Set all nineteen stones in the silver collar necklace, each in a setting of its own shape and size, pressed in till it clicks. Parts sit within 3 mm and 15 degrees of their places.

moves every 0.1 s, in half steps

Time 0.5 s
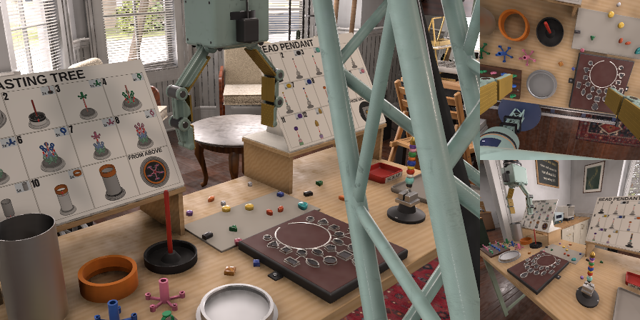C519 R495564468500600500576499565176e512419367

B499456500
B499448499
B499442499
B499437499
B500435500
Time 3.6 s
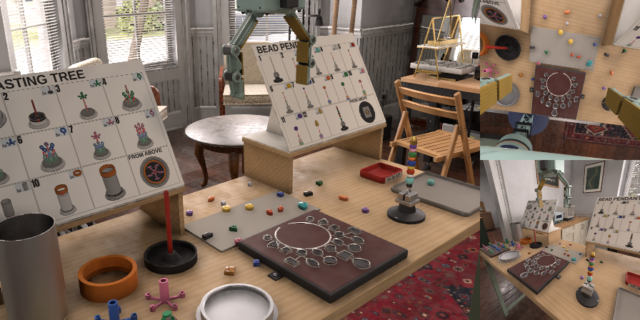C519 R515554513501600500577499564176e551422412

hold
hold
R500502500
R500508500e500508500
R500522500e500522500
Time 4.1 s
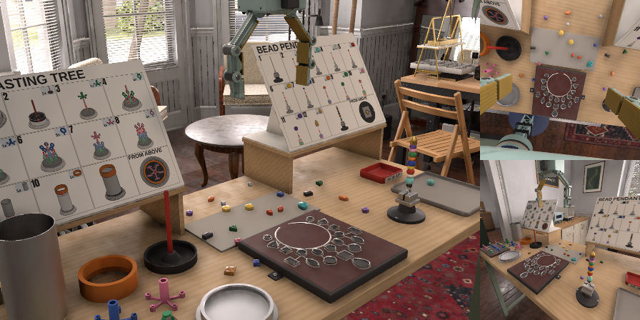C519 R515555513500600500576500564176e551422412

R500538500e500536500
R500550500e500544502
R500554500e500546504
R500550500e500544502
R500542500e500542500
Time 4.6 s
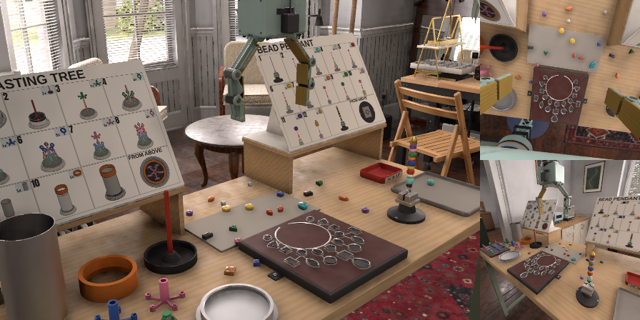C519 R515567513500600500576500564176e551433412

R500538500e500542498
R500542500e500544500
R500544500e500544500
R500542500e500544500
R500540500e500544498
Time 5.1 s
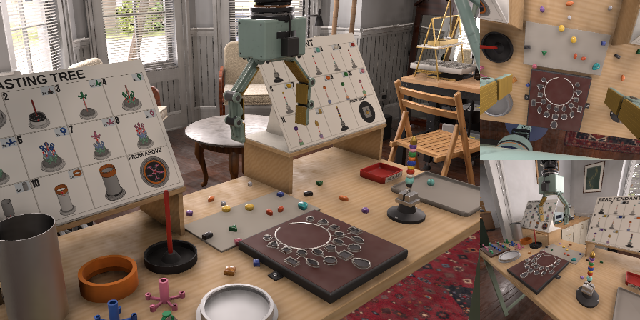C519 R515577513500600500576500564176e551444412

R500534500e500544496
R500522500e500530496
hold
hold
hold
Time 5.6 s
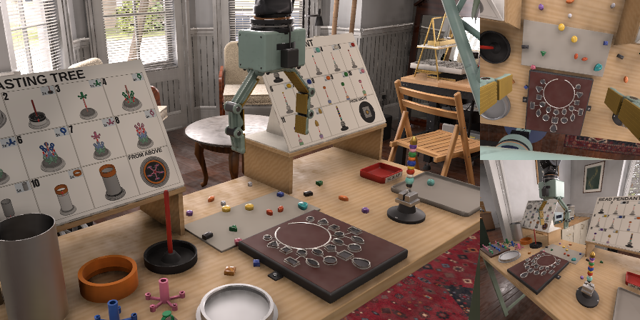C519 R515582513500600500577500564176e551450412

hold
hold
R491510511500498500460
R481520524500498500460
R465538544500500500460
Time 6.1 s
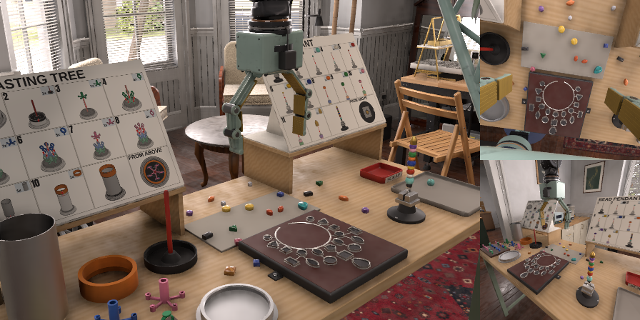C519 R513584515500600500576500565176e550452414

R453550559
R444562570500500500460
R442566572502500500460
R441568574504500500460
R444570572504500502460
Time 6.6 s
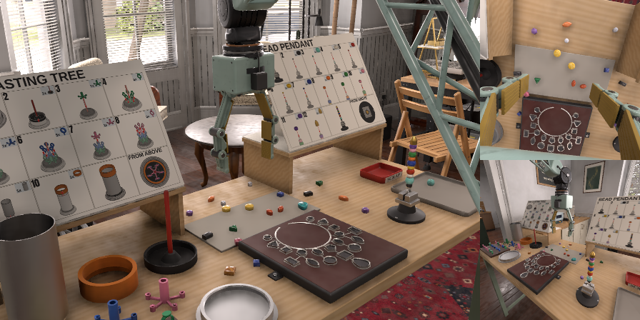C519 R499599532501600498576500565119e539469433

R444572572504498502460
R448574569504498502460
R455574557506500503460
R465568546506500503460
R479552528506500503460
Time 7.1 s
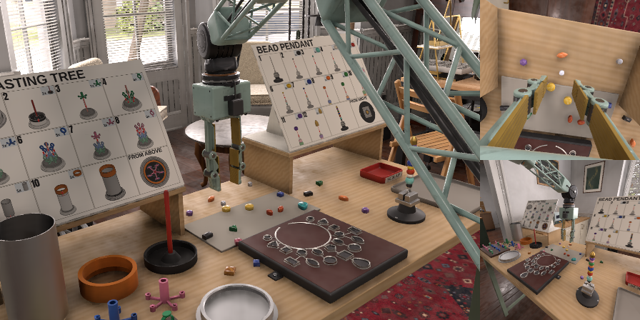C519 R488616547501600498576501565054e530490449

R489534513
R498514504
R500504502
hold
hold
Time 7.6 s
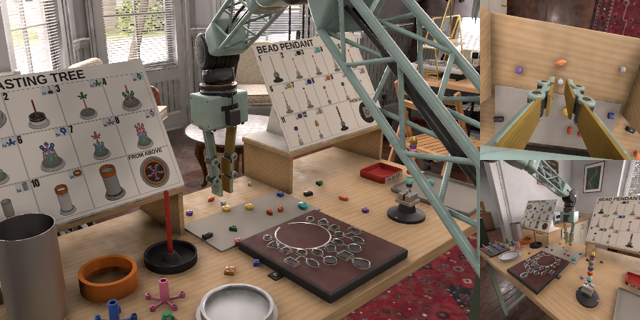C519 R486622550500600500576500565021e529493450

R500512500
R502526500
R502534502
R500532500
R500524500
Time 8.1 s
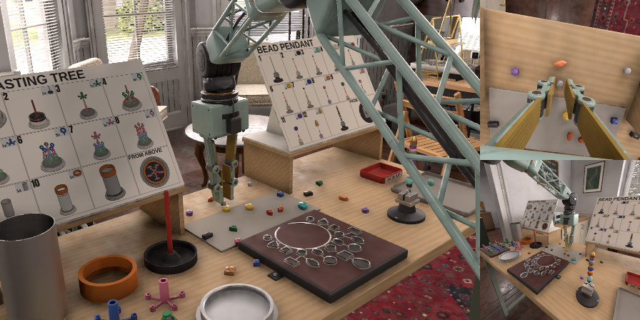C519 R486628550500600500576500565021e528495452

R500514500
R500504500
hold
R500500500500500500486
hold
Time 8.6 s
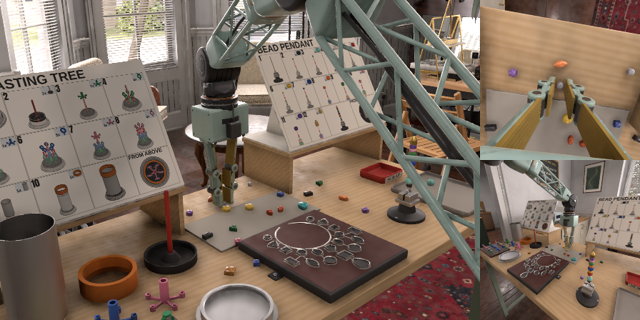C519 R486630550500600500576500565016e528495452

hold
hold
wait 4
R500488500
R502474496
R511448475
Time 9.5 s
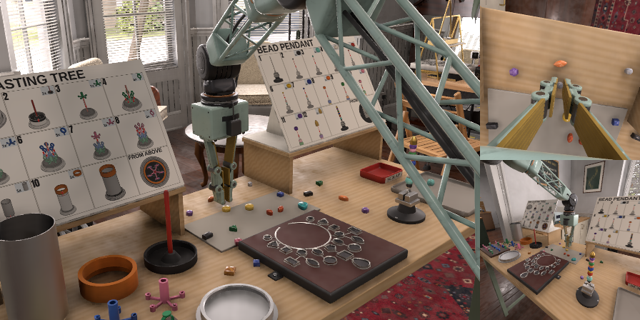C519 R486627550500600500576500565012e528494451

R521434452
R532436427
R540456412
R545476404
R547482403
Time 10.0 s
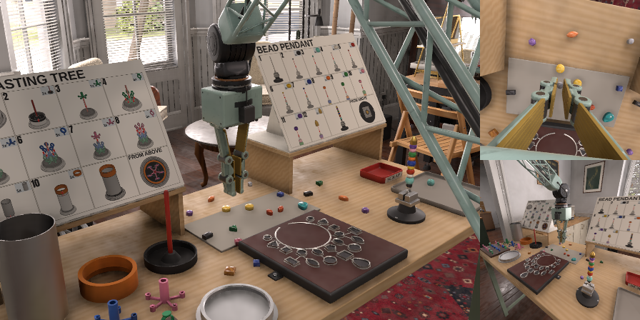C519 R494615531499600502576499565012e536473435

R545492400494502499500
R546498398
R546504398
R547510403
R542520414
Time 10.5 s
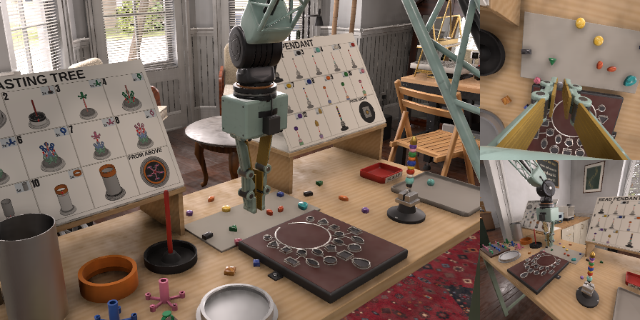C519 R506615506499600502576500564012e543457419

R534526427
R521526452
R511522475
R503516494
hold
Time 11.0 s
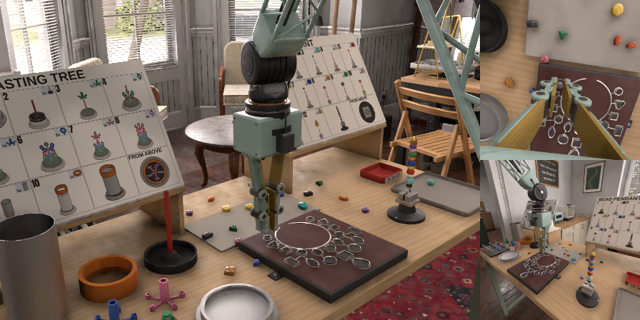C519 R511620494499600500576500564012e545454416

hold
hold
R502506500502502500500
R502512498
R502514500
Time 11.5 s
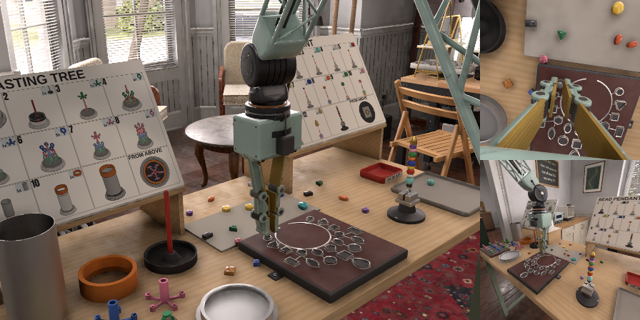C519 R511622495500600500577500564012e544455416

R500512500
R500510500
R500510500
R500510500
R500514500
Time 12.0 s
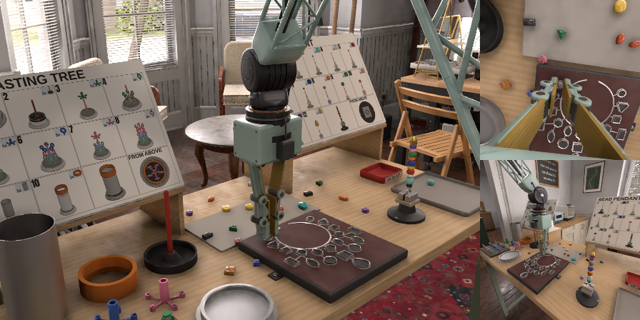C519 R511624495500600501577500564012e544456418

R500518500
R500518500
hold
hold
R500508500
R500498500
